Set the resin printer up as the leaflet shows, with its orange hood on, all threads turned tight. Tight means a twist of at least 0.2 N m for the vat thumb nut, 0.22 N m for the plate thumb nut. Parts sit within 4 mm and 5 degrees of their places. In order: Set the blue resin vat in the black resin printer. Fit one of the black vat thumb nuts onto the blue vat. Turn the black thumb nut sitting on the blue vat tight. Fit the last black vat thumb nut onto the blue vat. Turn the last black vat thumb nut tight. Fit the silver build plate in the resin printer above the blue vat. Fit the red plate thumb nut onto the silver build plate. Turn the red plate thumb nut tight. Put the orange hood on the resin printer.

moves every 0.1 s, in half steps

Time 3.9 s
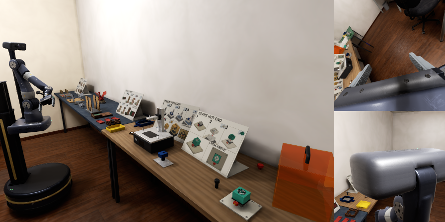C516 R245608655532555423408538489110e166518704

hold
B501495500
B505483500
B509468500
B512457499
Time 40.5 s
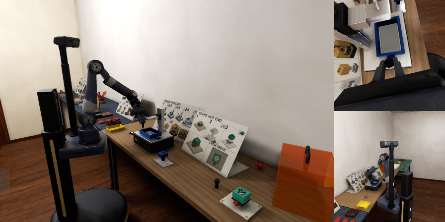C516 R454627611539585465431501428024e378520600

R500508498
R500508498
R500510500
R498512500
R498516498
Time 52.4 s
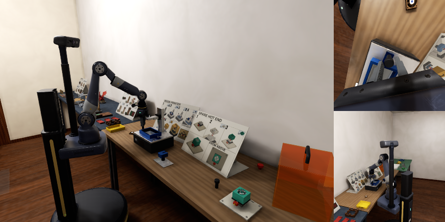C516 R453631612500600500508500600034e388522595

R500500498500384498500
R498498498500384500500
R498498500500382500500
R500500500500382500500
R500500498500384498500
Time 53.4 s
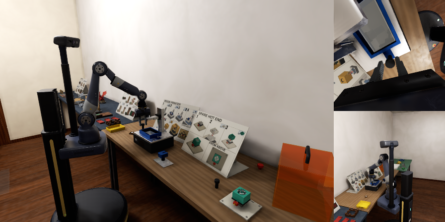C516 R454631612500600500415500447034e387522595

R498498498500476500500
hold
R502498500
hold
R502498500500510498500
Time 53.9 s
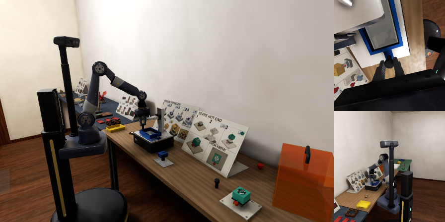C516 R453631611499600500421499439024e387522595

R502498500500550498500
R502498500500594500500
R502498500500616500500
R502498500500618500500
R502498500500620500500
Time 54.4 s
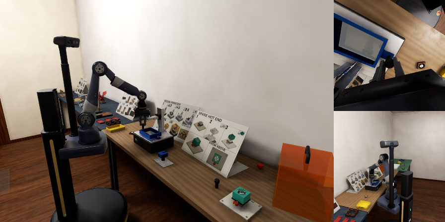C516 R453631611500600500403500526024e387522595

R504498500500620500500
R504498500500620500500
R504498500502620498500
R504498500502620498500
R504498500500618500500
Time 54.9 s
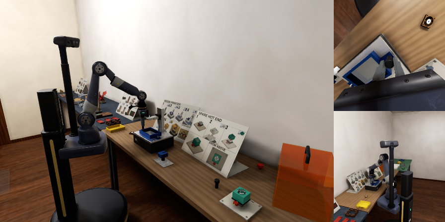C516 R453631612499600500482500598024e387522595

R504498498500618500500
R504498498500620498500
R504498498500620498500
R504498498500618498500
R504498498500618498500
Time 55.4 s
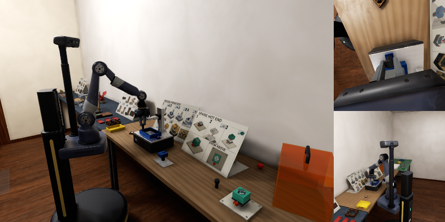C516 R453631612499600500580500560024e387522595

R504498498500618500500
R504498498500622500500
R504498498500622500500
R504498496500618500500
R502498498500620500500
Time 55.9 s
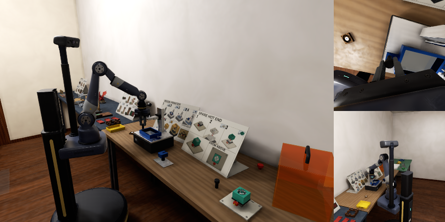C516 R453631612500600500588500453024e387522595

R502498498500620502500
R502498498500610502500
R502498498500570500500
hold
hold
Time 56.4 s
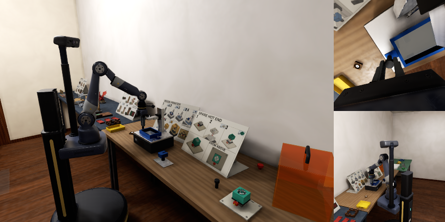C516 R453632612500600500543500410024e387522595

hold
R502498498500502500510
hold
hold
hold
R498498498500474498500
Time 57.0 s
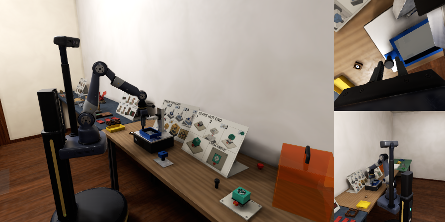C516 R454631611500600500543500410034e388522595

R498498498500426498500
R498500500500394500500
R500500500500382500500
R500498500500384500500
R500498498500382500500
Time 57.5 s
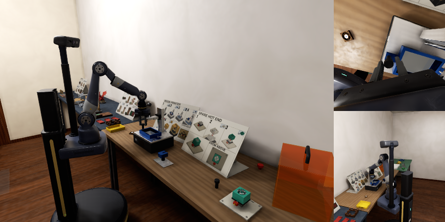C516 R454631612500600500595500469034e387522595

R498500498500382500500
R498500500500382500500
R500500500500382500500
R500500500500382500500
R500498498500382500500
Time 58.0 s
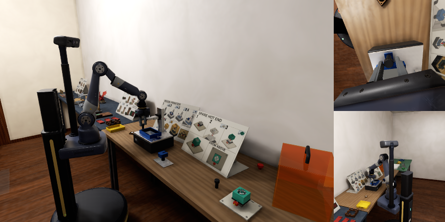C516 R454631612500600500561500579034e388522595

R498498498500382500500
R498500498500384498500
R500500500500382498500
R500498500500382500500
R498498500500382500500
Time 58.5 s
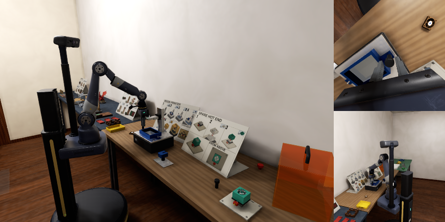C516 R454631612500600500455500589034e387522595

R498500498500384500500
R500500498500382500500
R500500498500382500500
R500498500500384498500
R498498500500382498500
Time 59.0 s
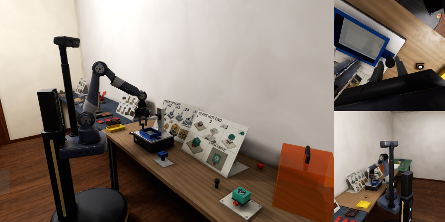C516 R454631612500600500400500499034e387522595

R498500500500382498500
R500500498500410500466
R500500498498458500500
hold
hold
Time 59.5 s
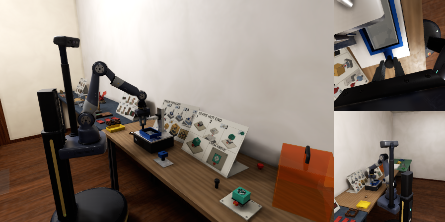C516 R453631611500600500421499439024e387522595

hold
hold
R502498500502528500500
R502498500502576500500
R502498500500608500500
R502498500500618500500
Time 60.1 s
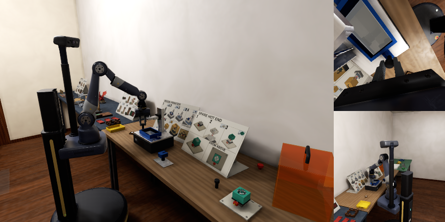C516 R453631611499600500402499482024e387522595

R502498502500618500500
R504498502500620500500
R504498500500620500500
R504498500500622500500
R504500500502622498500
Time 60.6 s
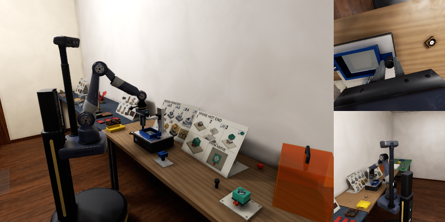C516 R453631611499600499440500580024e387522595

R506500500502620498500
R506500500500618498500
R506498500500620500500
R506498498500622498500
R506498498500620498500
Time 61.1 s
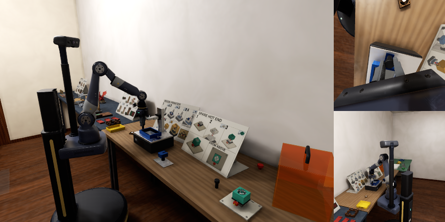C516 R453631612499600500546500589024e387522595

R506500498500620498500
R504500496498620498500
R504500496498620500500
R504498496500622500500
R504498496500620500500
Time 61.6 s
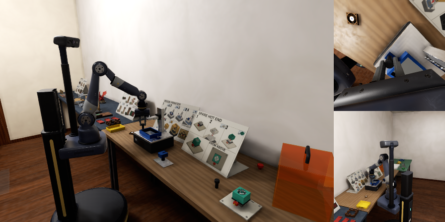C516 R453631612500600501600500497024e387522595

R502498496498620500500
R502498496500620500500
R502498496500622500500
R502498496500594502500
R500498498500544502500
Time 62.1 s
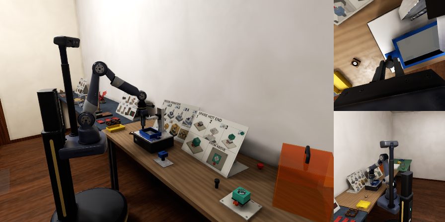C516 R453632612500600500548500412024e388522595

hold
hold
R500498498500502500510
hold
R500500498
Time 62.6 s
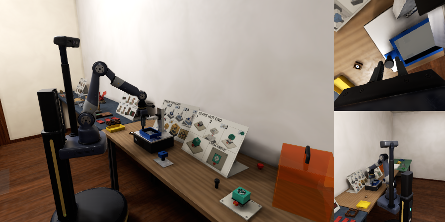C516 R453631612500600500543500410034e388522595

hold
R500500500500492500500
R498498500500450498500
R498498498500406498500
R498500498500386500500
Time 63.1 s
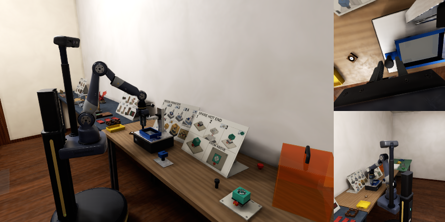C516 R453631611500600500573500432034e387522595

R500500500500384500500
R500500500500384500500
R500498500500382500500
R500498498500382500500
R498500498500384500500
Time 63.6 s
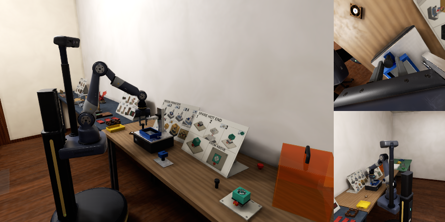C516 R454631612500600500594500535034e388522595

R498500500500382500500
R500500500500382500500
R500498498500382500500
R498498498500382500500
R498498500500382500500
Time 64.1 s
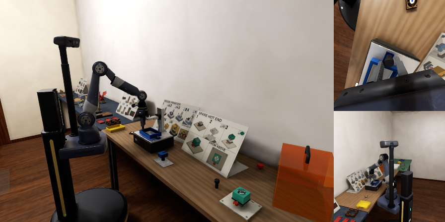C516 R453631611500600500509500600034e387522595

R500500500500384500500
R500500498500382500500
R500500498500384498500
R498500500500382498500
R498498500500384500500
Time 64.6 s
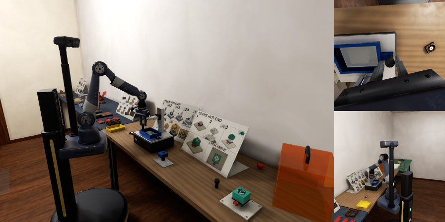C516 R453632612500600500414500552034e387522595

R500498498500382500500
R500500498500384500500
R498500500500384500500
R498500500500392498466
R500498498500430498500
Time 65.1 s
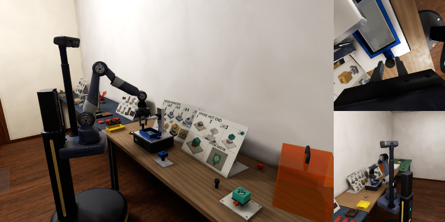C516 R453632612500600500415500448034e387522595

R500498498
hold
R502498500500508500500
R502498500500550500500
R502498500500596500500
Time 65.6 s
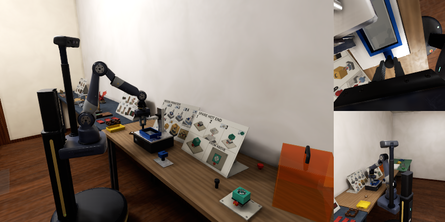C516 R453632611500600500412500452024e387522595

R502498500500616500500
R502498500500618500500
R502498500500620500500
R504498500500622500500
R504498500500618500500
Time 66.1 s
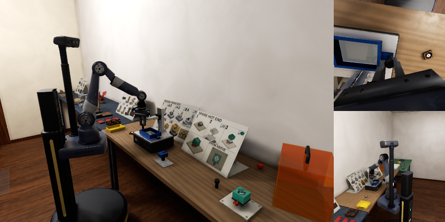C516 R453632611500600500417500556024e387522595

R504498500502620500500
R504498500502620500500
R504498500502620500500
R504498500502620500500
R504498498502620498500
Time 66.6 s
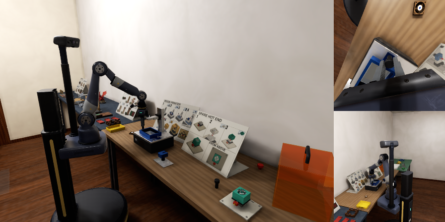C516 R453632612499600500514500599024e388522595

R504498498500622498500
R504498498500620498500
R504498498500620498500
R504498498500620500500
R504498498500620500500
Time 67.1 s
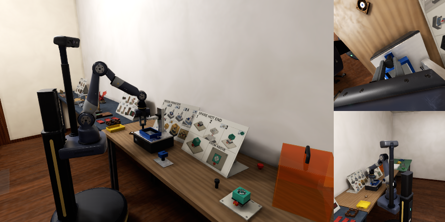C516 R453632612499600500596501529024e388522595

R504498496500620500500
R504498496500620500500
R502498496500618500500
R502498498500620500500
R502498498500612500500
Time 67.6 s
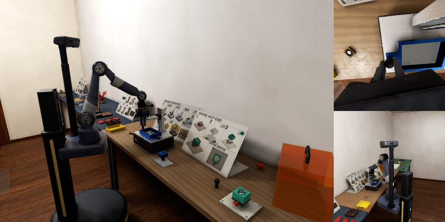C516 R453632612500600500569500427024e387522595

R502498498500570500500
R502498498500526500500
hold
hold
R502498498500502500510
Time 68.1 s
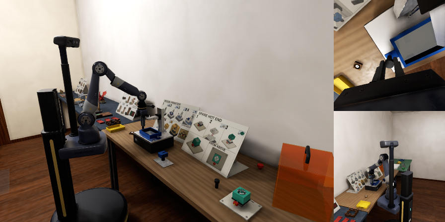C516 R453632612500600500544500410024e387522595

hold
hold
hold
R498500498500494500500
R498500498500452500500
